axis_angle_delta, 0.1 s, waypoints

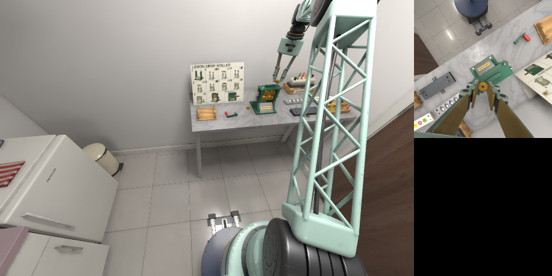R 953 -402 245, -2 2 -100, 64 76 0, 26. Base. Camera 57 200 741, 64 -8 -76, -12 -99 0

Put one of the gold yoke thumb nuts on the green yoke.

position: 1.0 -1.5 -0.4; rotation: -0.33 -0.31 0.89 3.2; gripper: 1.8
base: 0.0 0.0 0.0
